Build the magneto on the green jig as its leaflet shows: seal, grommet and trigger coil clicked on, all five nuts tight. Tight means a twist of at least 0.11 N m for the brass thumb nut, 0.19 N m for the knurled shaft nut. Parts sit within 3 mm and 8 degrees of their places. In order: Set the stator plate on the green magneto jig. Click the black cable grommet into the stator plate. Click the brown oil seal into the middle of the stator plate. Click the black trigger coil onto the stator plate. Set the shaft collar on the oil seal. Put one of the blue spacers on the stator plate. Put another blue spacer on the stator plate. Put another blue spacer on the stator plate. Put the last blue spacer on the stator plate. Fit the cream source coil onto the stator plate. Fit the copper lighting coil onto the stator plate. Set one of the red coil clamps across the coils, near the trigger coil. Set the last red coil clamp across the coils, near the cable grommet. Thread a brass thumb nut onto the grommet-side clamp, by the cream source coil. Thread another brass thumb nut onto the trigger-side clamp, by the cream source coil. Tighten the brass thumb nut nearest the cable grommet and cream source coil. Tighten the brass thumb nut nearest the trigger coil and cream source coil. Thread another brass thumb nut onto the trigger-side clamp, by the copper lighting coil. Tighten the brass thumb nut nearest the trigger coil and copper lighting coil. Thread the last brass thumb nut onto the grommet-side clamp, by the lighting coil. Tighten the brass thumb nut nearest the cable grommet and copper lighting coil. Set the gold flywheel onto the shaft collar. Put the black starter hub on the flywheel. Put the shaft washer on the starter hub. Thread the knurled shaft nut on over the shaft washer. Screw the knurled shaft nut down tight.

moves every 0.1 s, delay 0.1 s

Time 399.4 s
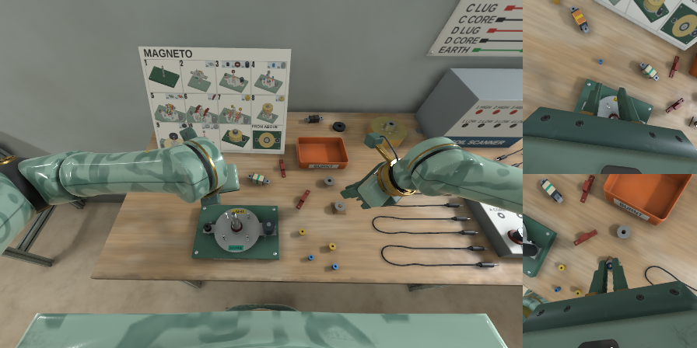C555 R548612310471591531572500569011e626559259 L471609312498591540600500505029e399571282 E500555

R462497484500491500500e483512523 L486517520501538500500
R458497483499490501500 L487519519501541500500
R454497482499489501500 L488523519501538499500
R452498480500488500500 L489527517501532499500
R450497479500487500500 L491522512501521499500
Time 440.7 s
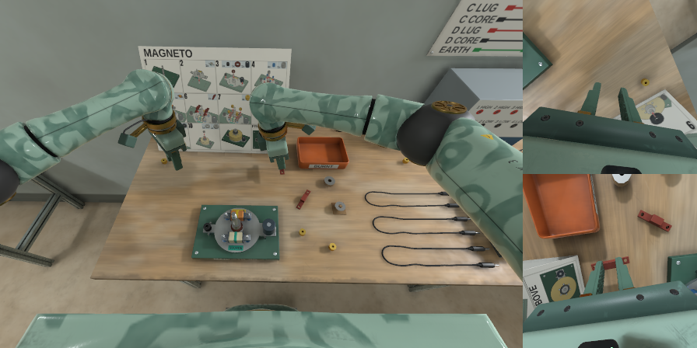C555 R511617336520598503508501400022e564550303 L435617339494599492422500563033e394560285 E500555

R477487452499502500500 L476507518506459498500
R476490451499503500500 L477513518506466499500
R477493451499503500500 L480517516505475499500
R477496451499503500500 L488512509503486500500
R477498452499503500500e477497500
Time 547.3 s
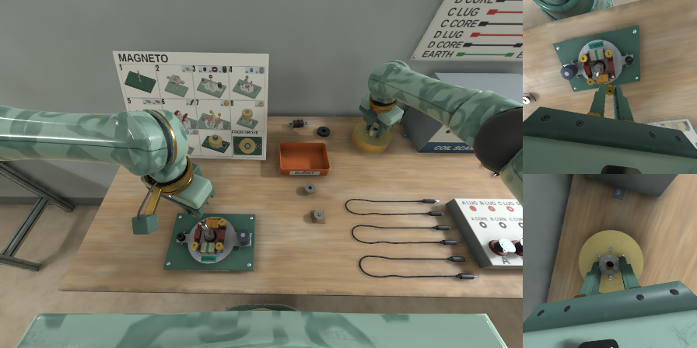C555 R592621375530594516549500413033e590551297 L462607293500600499403500525015e390546287 E500555

L499521500501481500500
L500506499
hold
hold
L500502500
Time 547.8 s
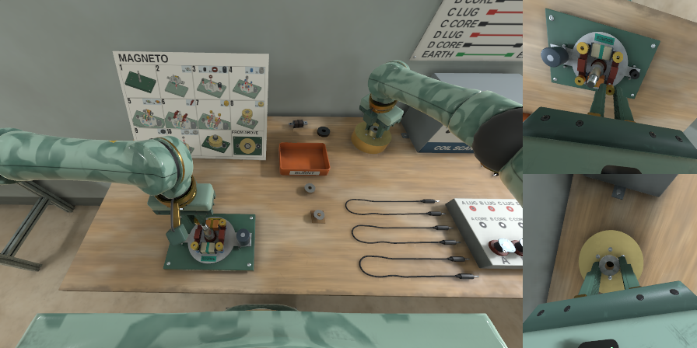C555 R592621375530594516549500413033e589551297 L462615293500600500400500501015e390550286 E500555

L500505501
L500506501
L500505500
L500503500
hold
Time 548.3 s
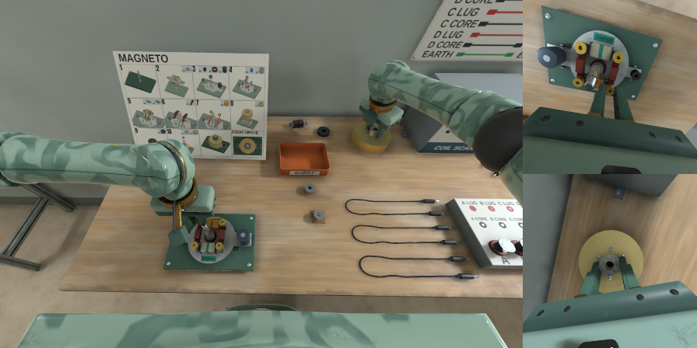C555 R592621375530594516549500413033e590551297 L462618294500600500400500501015e391551286 E500555

hold
hold
L500502499
L500503500500503500500
L500502500500522500500
L500502500500543500500
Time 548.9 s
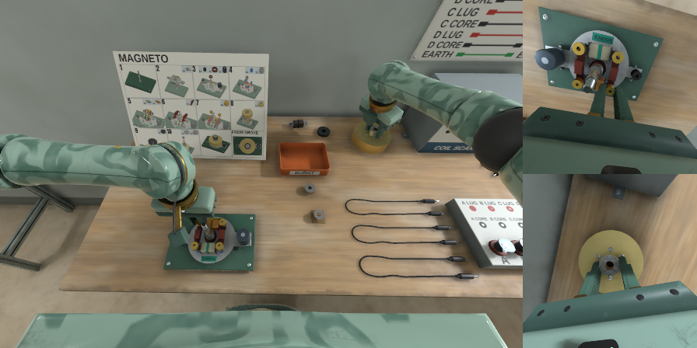C555 R592621375530594516549500413033e589551297 L462619294500600500401500516015e390552285 E500555

L500502500500552500500
L500502500500554501500
L500502500500554501500
L500502500500554500500
L500502500501553500500
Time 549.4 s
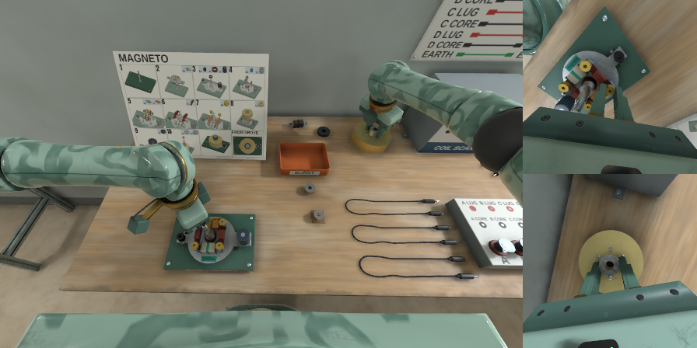C555 R592621375530594516549500413033e589551297 L462619294500600499461501592015e390554285 E500555

L500502500501553501500e499509497
L500502500500554501500
L500502500500554501500
L500502500501554500500
L499502500501553500500
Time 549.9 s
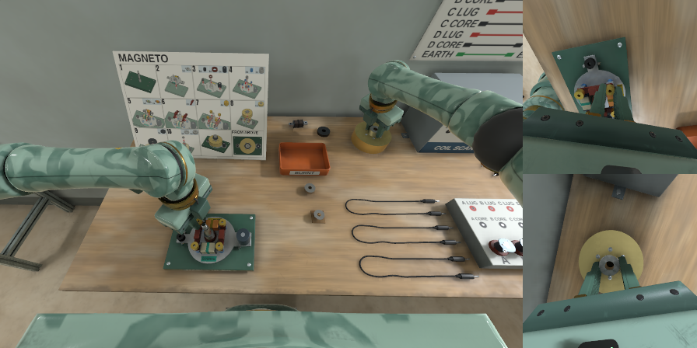C555 R592621375530594516549500413033e590551297 L462619294500600500559500581015e390557284 E500555

L499502500501553500500
L500502500501553500500
L500502501501554501500
L499502501501554501500
L499502501500554500500
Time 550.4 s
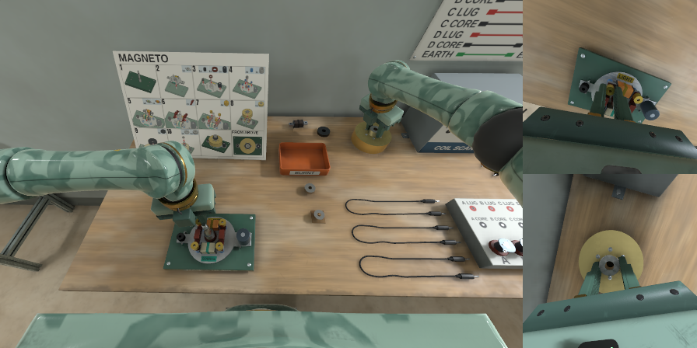C555 R592621375530594516549500413033e589551297 L462619294500600500600500491015e390559283 E500555

L499502501500554501500
L499502501501553501500e501509496
L499502500501553500500
L499502500501553500500
L499502500501554501500
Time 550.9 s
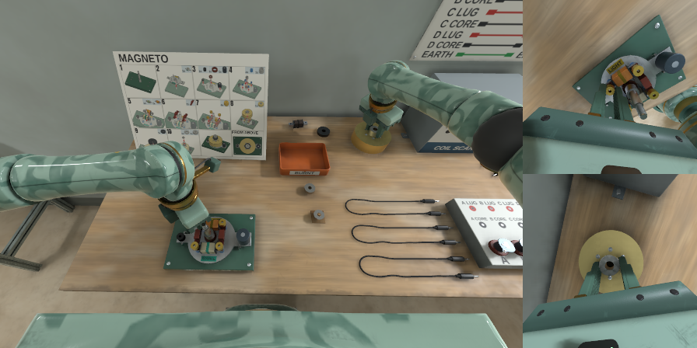C555 R592621375530594516549500413033e589551297 L462619294501600500545500411015e390562281 E500555

L499502501500554501500
L499502501500550501510
L499502500501531501508
hold
L500501500500502500500
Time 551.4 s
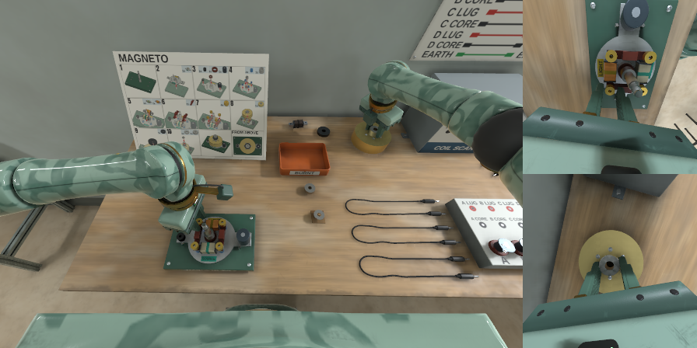C555 R592621375530594516549500413033e589551297 L462619294500600500478500403023e390563280 E500555

hold
L500499500
L500497500500496500500
L500497500500476500500
L500499500500456500500
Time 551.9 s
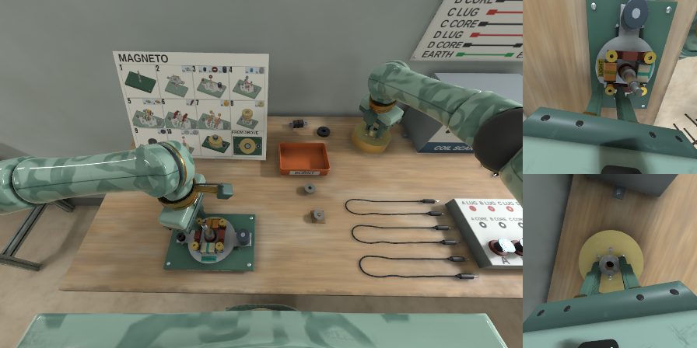C555 R592621375530594516549500413033e589551297 L462618294500600499493499400023e390562281 E500555

L500499500500447500500
L500499500500446500500
L500500500500445499500e499498501
L500500500500445499500
L500499499500446500500
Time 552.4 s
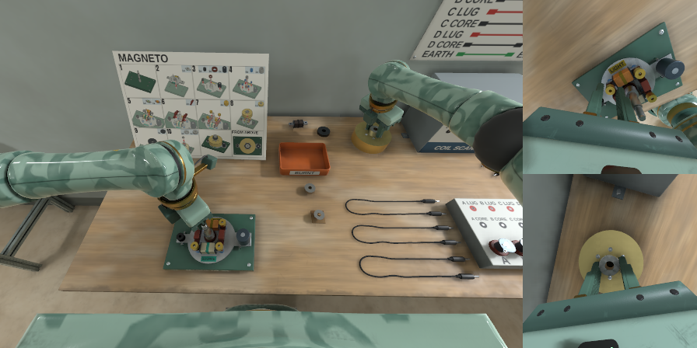C555 R592621375530594516549500413033e590551297 L462618294500600500582500443023e390560282 E500555

L500499500500445500500
L500500500500445500500
L500500500500445499500
L500500499499445499500
L500500500499445500500e500498501
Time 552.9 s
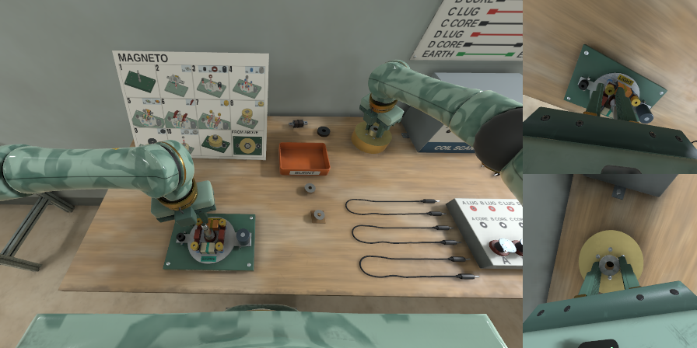C555 R592621375530594516549500413033e590551297 L462618294500600500590500544023e390556283 E500555

L500500500500445500500
L500500499500446500500
L500499499500446499500
L500499500500446499500
L500500500499445500500
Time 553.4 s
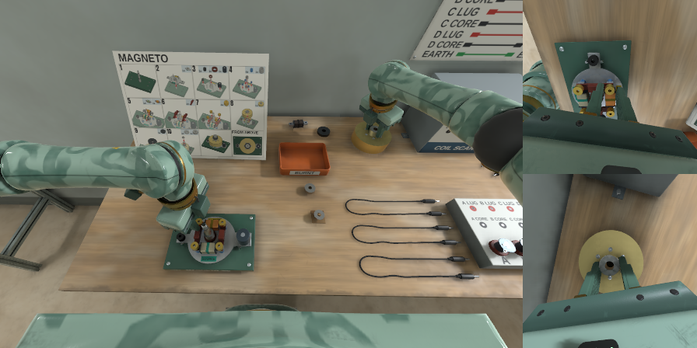C555 R592621375530594516549500413033e590551297 L461618294500600500506500600023e390554284 E500555

L500500500499445500500
L500499500500445499500
L500499499500445499500
L500500499499445499500
L501500500499445500500e501499501
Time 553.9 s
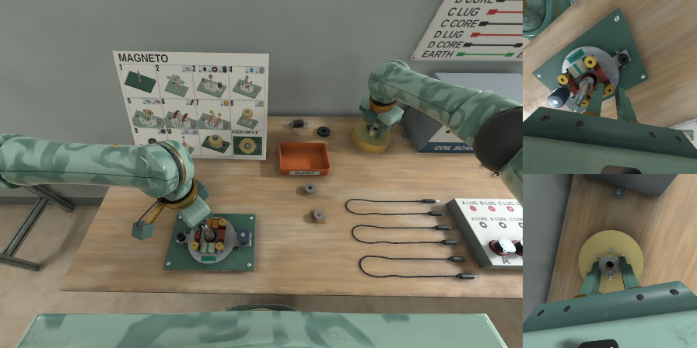C555 R592621375530594516549500413033e590551297 L461618294500600500416500554023e390551285 E500555

L501500500500446500500
L500500499500446500500
L500500499500445499500
L500500500500449499477
L500500500500469500500
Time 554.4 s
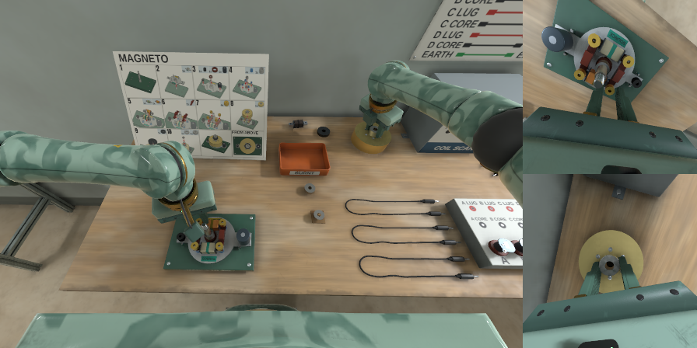C555 R592621375530594516549500413033e589551297 L461619294500600500411500455018e391550286 E500555

L500500500500490500500
hold
hold
hold
L500500500500523500500
L500500500500547500500
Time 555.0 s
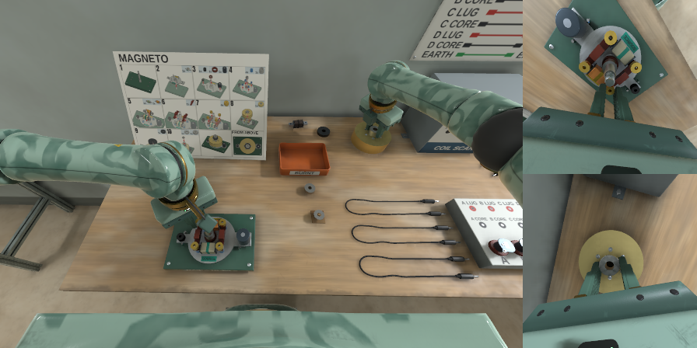C555 R592621375530594516549500413033e589551297 L461619294500600500408500460015e391550286 E500555

L500500500500555500500
L500500500500555500500
L500500500500554501500
L500500500501554501500
L500500500501555500500e499508497
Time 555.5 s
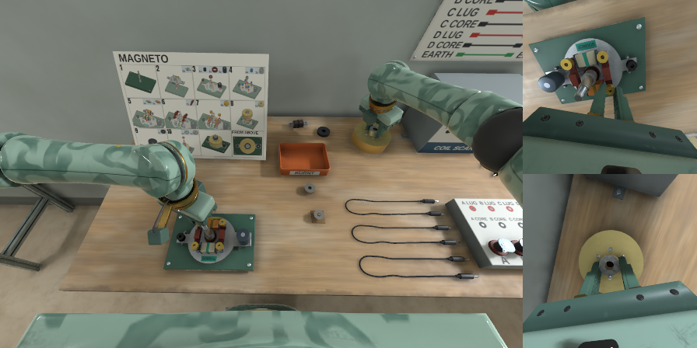C555 R592621375530594516549500413033e589551297 L462619294500600500420500560015e391551286 E500555

L500500500500555500500
L500500500501555501500
L500500500501554501500
L500500500501555500500
L500500500501555500500
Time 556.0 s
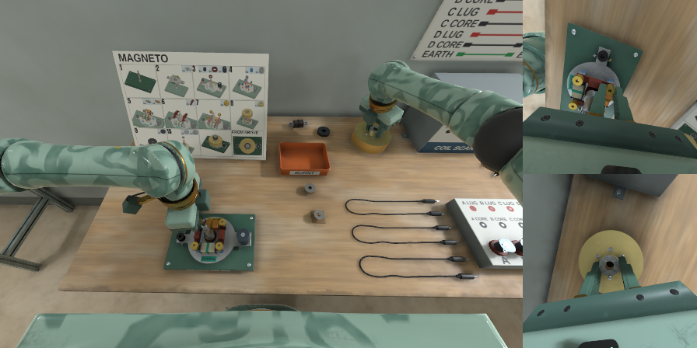C555 R592621375530594516549500413033e590551297 L462618294500600499514500599015e390554284 E500555

L499500500501554501500
L499500500501555501500
L499500500501554500500
L499500500500554500500e499508496
L499500500500555501500
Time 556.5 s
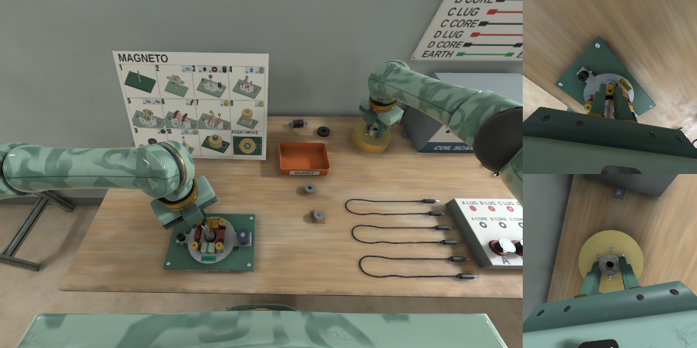C555 R592621375530594516549500413033e590551297 L462618293500600499593500537015e390557283 E500555

L500500500501555501500
L500500500501555500500
L499500500500556500500
L499500500500555500500
L499500500500555500500
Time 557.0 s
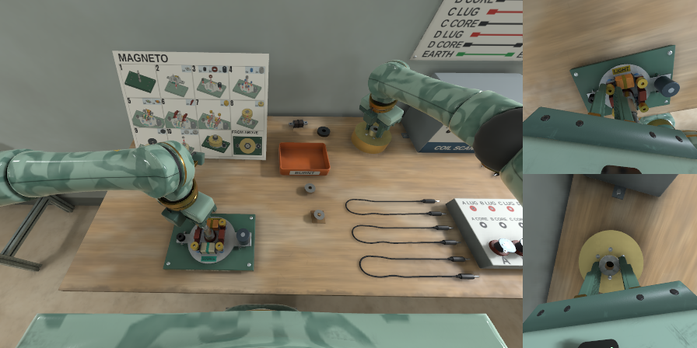C555 R592621375530594516549500413033e590551297 L462618293500600500578500437015e390560282 E500555

L499500501501554501500
L499500501501555501500
L500500500500555501500
L499500500501550500510
L500500500501531500508
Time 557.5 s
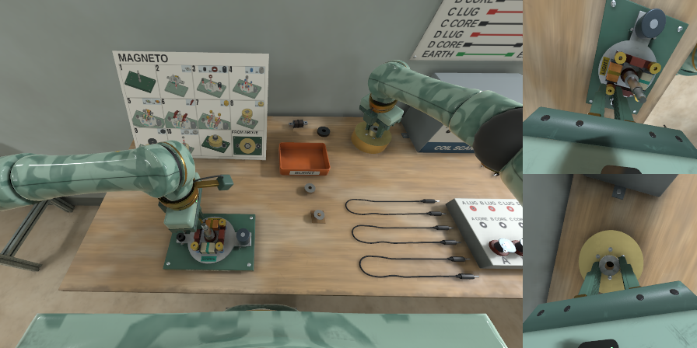C555 R592621375530594516549500413033e590551297 L461618294500600500486500401025e390562281 E500555

L500500500
hold
L500499500500496500500
L500499499499477500500e500500500
L500499499499456499500
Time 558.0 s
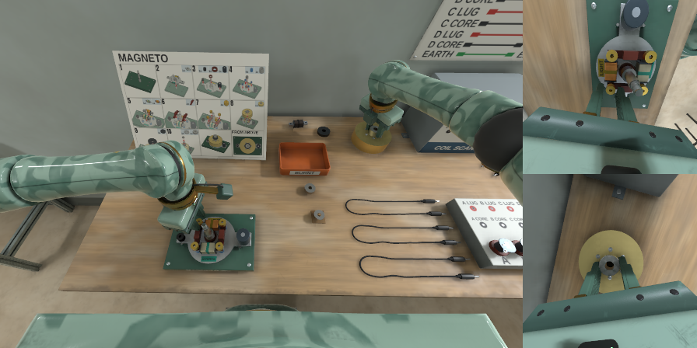C555 R592621375530594516549500413033e590551297 L462618294500600500491500400023e390562281 E500555

L500499500500446499500
L500499500500445500500
L500499500500445500500
L501499499500445500500
L500499499500446499500
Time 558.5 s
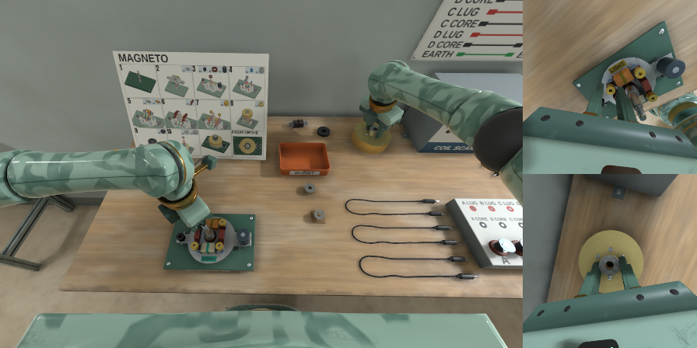C555 R592621375530594516549500413033e590551297 L462618294500600500582500443023e390559282 E500555

L500500499500446499500
L500500500499445500500
L500500500499444500500e501498502
L501499500500445500500
L500499500500445499500
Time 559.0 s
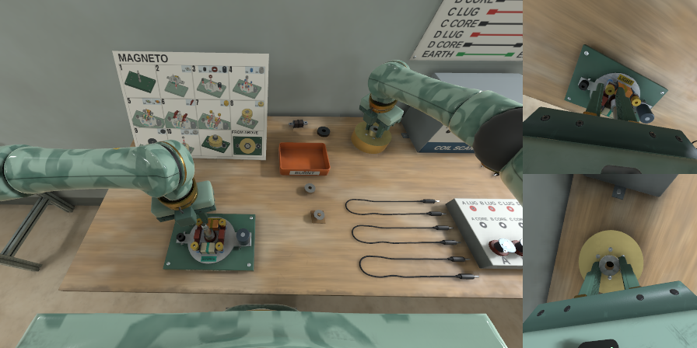C555 R592621375530594516549500413033e590551297 L462618294500600500590500544023e390556283 E500555

L500499500500446499500
L500500499499446500500
L501500499499445500500
L500500500500445500500
L500499500500446500500
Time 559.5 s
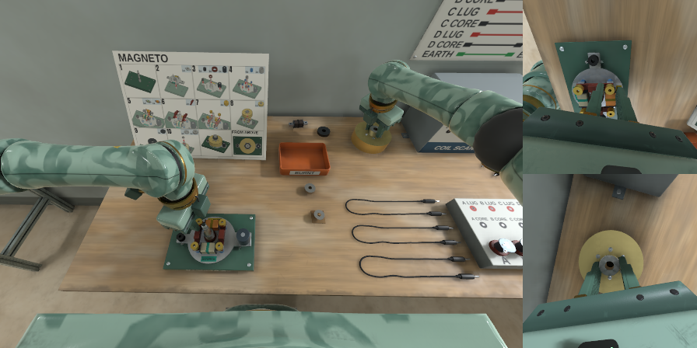C555 R592621375530594516549500413033e590551297 L461618294500600500506500600023e390553285 E500555

L500499499500445499500
L500500499500445499500e500499500
L500500500499446500500
L500500500499446500500
L500499500500446499500
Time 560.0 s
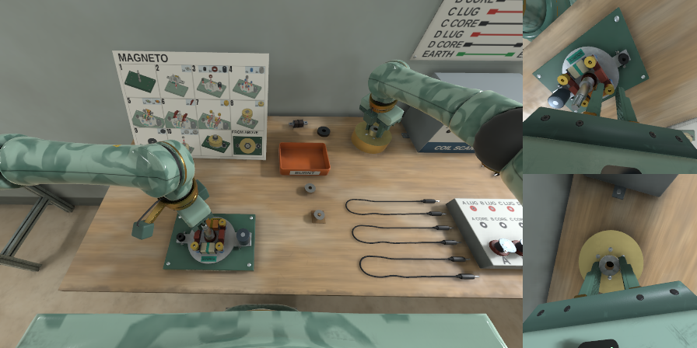C555 R592621375530594516549500413033e590551297 L461618294500600500416500555023e391551286 E500555

L500499499500445499500
L500500499499445500500
L501500500499446500500
L501500500500449500477
L500500499500468499500
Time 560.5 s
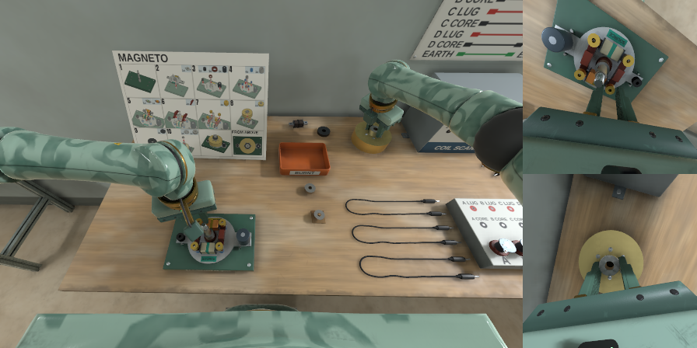C555 R592621375530594516549500413033e590551297 L462618294500600500410499456016e391548287 E500555

L500500499500490499500
hold
hold
hold
L500500499500523500500e498506497
L500500499500547500500
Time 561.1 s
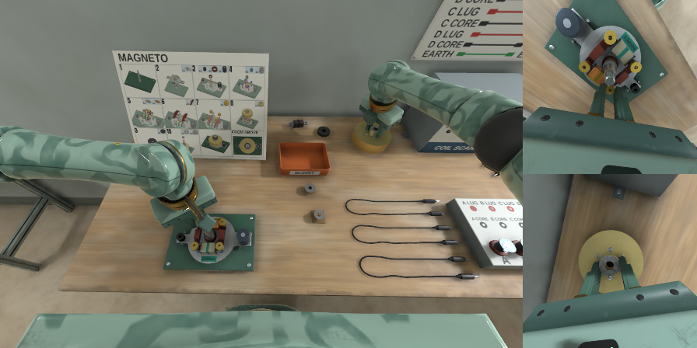C555 R592621375530594516549500413033e590551297 L462618294500600500408500461016e391549286 E500555

L500500499501554500500
L500500500501554501500
L500500500500554501500
L500500500500555501500
L500500500501555501500
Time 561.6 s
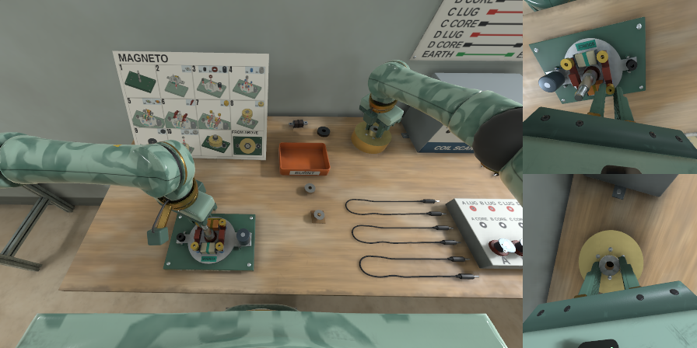C555 R592621375530594516549500413033e590551297 L462618294500600500420500560016e390551285 E500555

L499500500501555501500
L499500500501555501500
L499500500501555501500
L499500500501555501500
L499500500501554501500e500507497
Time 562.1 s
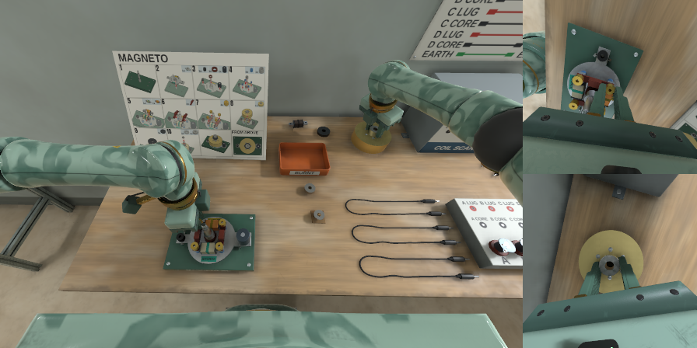C555 R592621375530594516549500413033e590551297 L462618293500600499513501599016e390553285 E500555

L499500500501555501500
L499500501501555500500
L499500501501555500500
L499500501501554500500
L499500501502555500500
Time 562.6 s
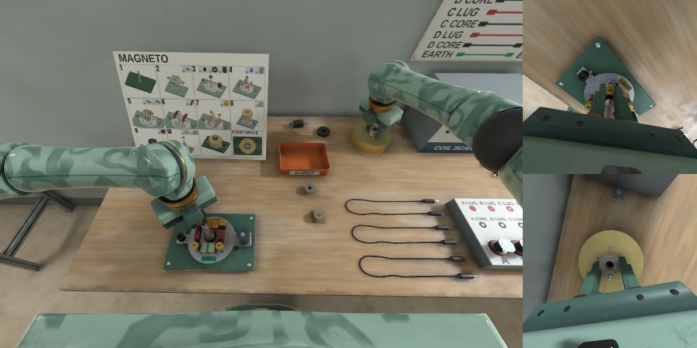C555 R592621375530594516549500413033e589551297 L462619293500600499593500538016e390557283 E500555

L499500501502555500500
L500500501501555500500
L500500501501555500500
L499500501501555500500e501507497
L499500501501554501500
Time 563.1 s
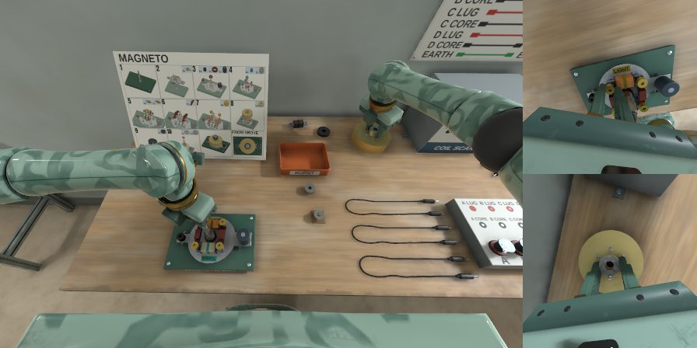C555 R592621375530594516549500413033e589551297 L462618293500600499578499437016e390559282 E500555

L500500501501554501500
L500500501501554500500
L500500500501554500500
L500500500501550501510
L500500500501531501507
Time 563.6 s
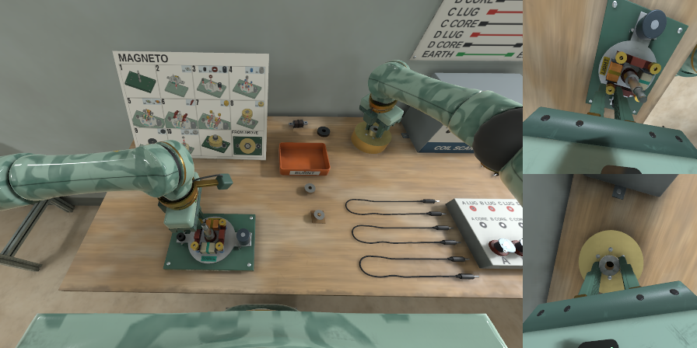C555 R592621375530594516549500413033e590551297 L462618294500600500486500401026e390562281 E500555

L500500500500507500500
L500499499500478500500
L500498499500455500500e499498501
L500498500500447499500
L500499500500445499500
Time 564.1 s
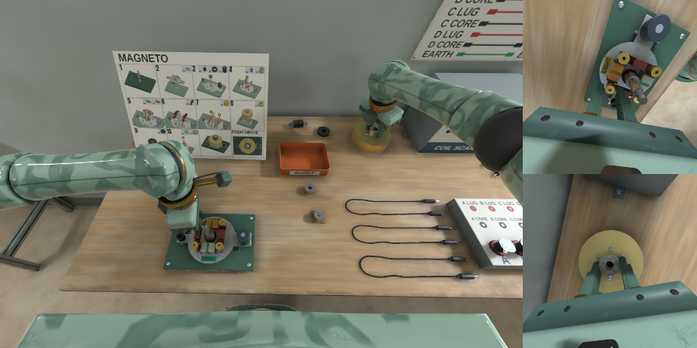C555 R592621375530594516549500413033e590551297 L461618294500600500533500405023e390561281 E500555

L500500500500445500500
L500500499500446500500
L500499500500445500500
L500500499500445499500
L501500499500446499500
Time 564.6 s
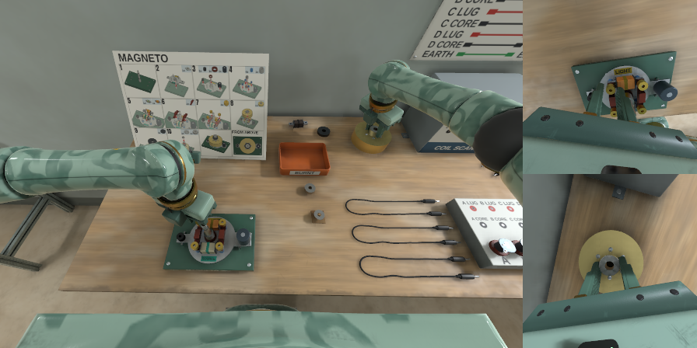C555 R592621375530594516549500413033e590551297 L461618294500600500596500472023e390558283 E500555

L500500500499445500500
L500499500499445500500
L500499499500446500500e500498501
L500499500500446500500
L500500500500445499500
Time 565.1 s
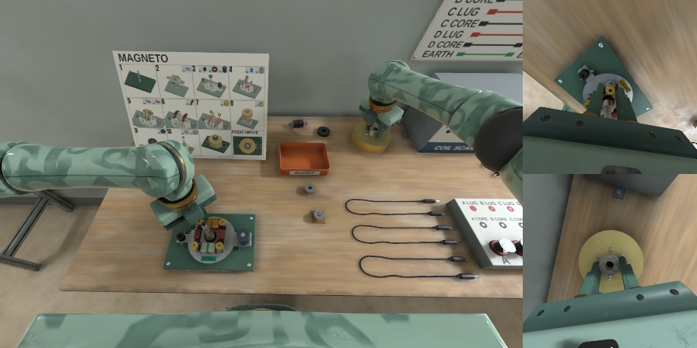C555 R592621375530594516549500413033e590551297 L461618294500600500564500577023e390555284 E500555

L501500500500445499500
L500500499499445500500
L500499499499445500500
L500499500500446500500
L500500500500446500500
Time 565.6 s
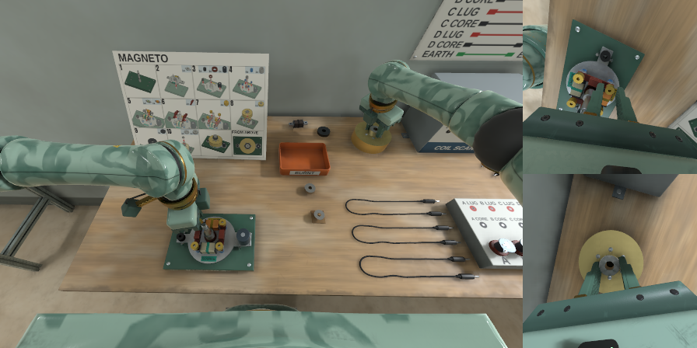C555 R592621375530594516549500413033e590551297 L461618294500600500465500593023e390552285 E500555

L501500500500445499500
L501499499500445499500
L500499499499446499500e500498500
L500500499499446499500
L500500499500445500500
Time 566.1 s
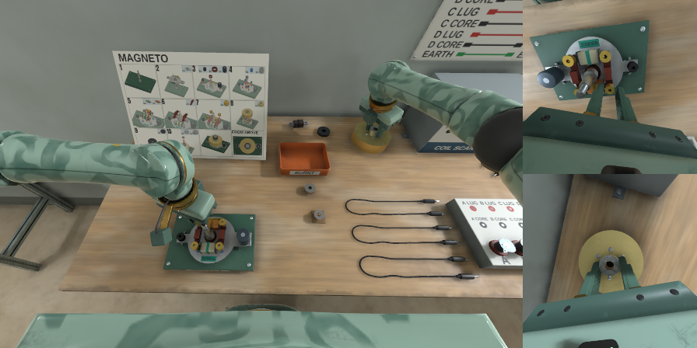C555 R592621375530594516549500413033e590551297 L462618294500600500401500515023e390550286 E500555

L500500500500445500500
L500500500500449499477
L500500500500469500500
L500500499500490500500
hold
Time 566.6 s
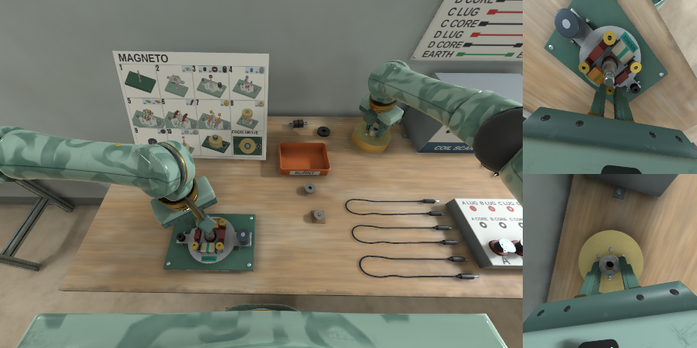C555 R592621375530594516549500413033e590551297 L461618294500600500415500447015e391548287 E500555

hold
hold
L500500500500524500500
L500500500500548500500
L500500500500556501500
L500500500500556501500e500507498
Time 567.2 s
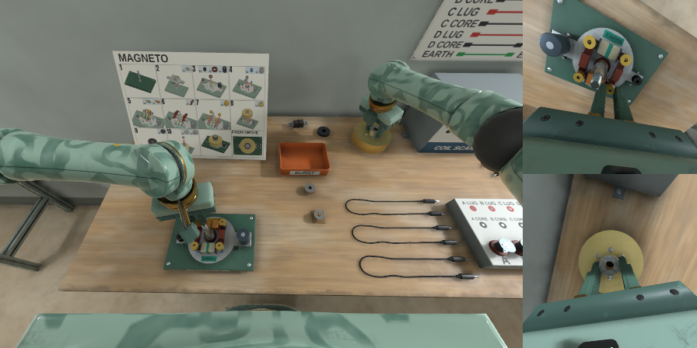C555 R592621375530594516549500413033e590551297 L462618294500600500400500503015e391549286 E500555

L500500500500556500500
L500500500501556500500
L500500500501556501500
L500500500501557501500
L500500500501556501500
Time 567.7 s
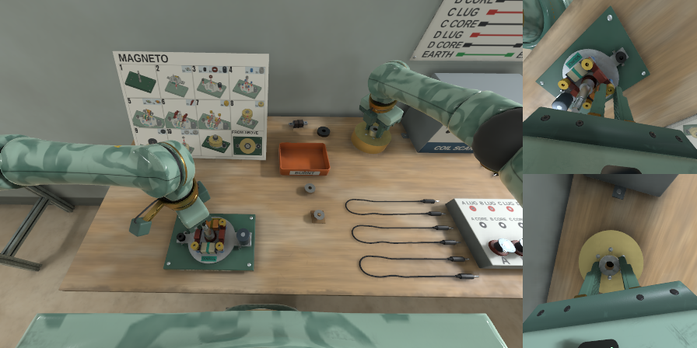C555 R592621375530594516549500413033e589551297 L462619294500600500455500590015e390552285 E500555

L500500500501556501500
L500500500501556501500
L499500500501557500500
L499500500501557500500
L499500500501556501500e501507498
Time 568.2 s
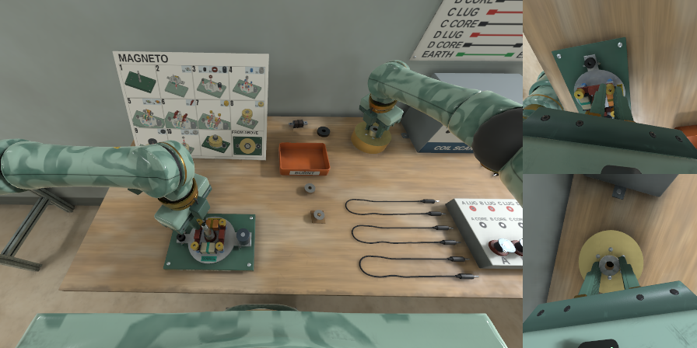C555 R592621375530594516549500413033e589551297 L462619294501600500559500581015e390554284 E500555

L499500500501555501500
L500500500501556501500
L500500500501556501500
L499500500500556500500
L499500500500556500500
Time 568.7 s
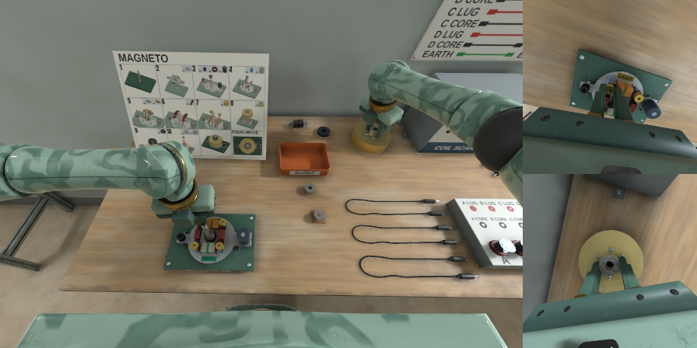C555 R592621375530594516549500413033e590551297 L462618293500600500599500486015e390557283 E500555

L499500500501556501500
L499500500501556501500
L499500500500557501500e500508496
L499500500500557501500
L500500500500553500500
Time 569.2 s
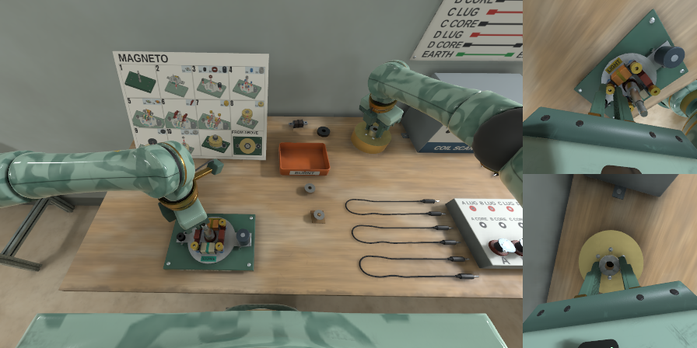C555 R592621375530594516549500413033e589551297 L462619294500600500535500406016e390561282 E500555

L500500500500534500500
hold
hold
hold
L500500500501501500510
L500500500501501500508
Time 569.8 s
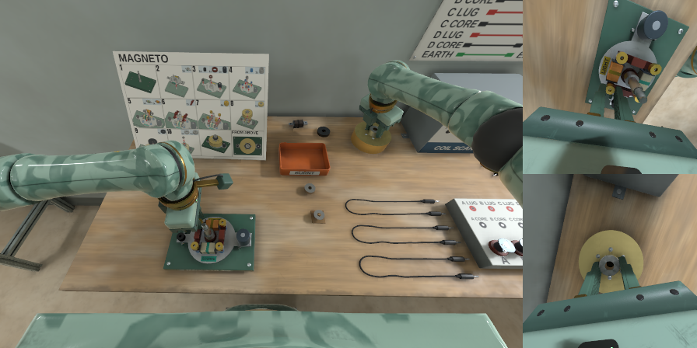C555 R592621375530594516549500413033e589551297 L462619294500600499506499400016e390561281 E500555

L500500500500500500500
hold
R498490498500497500500 L495492501500497500500
R493472495500490500500 L485479503500491499500
R485460490501484500500 L476475504501483497500
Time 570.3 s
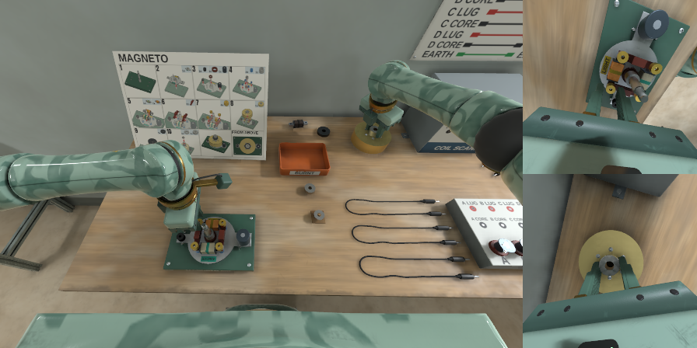C555 R591619374529594517553499415032e594549295 L460616294500600500510500400024e387558279 E500555

R476459483501481500500 L469481504501476495500
R470469479500478500500 L464487507502470495500
R469478479500475500500 L460490509503467495500
R467482478501473500500 L456491510503466495500
R463483475501474500500e514492491 L454491510503467496500
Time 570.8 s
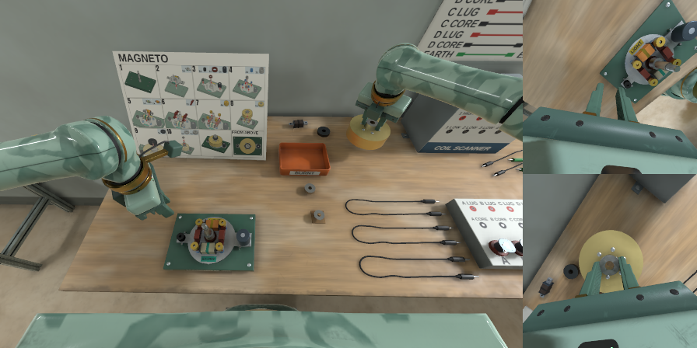C555 R577605364519594528583500444031e607544288 L441607299508599506559500419024e370548260 E500555

R459484472501474500500e510493493 L453492510504467497500
R456486470500473500500e507496495 L454493510505466497500
R455486468500473500500e503497498 L457495509506465497500
R455486468501474500500e500497500 L462497508506466498500
R454485468501474501500e497497502 L466500508505471499500
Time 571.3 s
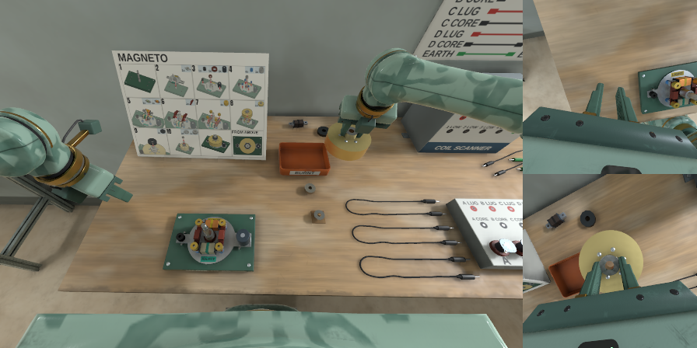C555 R555599348504594533600499491031e611542286 L416604305506598520596500473024e362539241 E500555

R453486468500473501500e494497505 L469506507504479500500
R453487468501473500500e491498508 L476508505503488500500
R453486468501473500500e488498510 L488504502
R454485468501473501500e485499511
R454486468501474501500e482497513
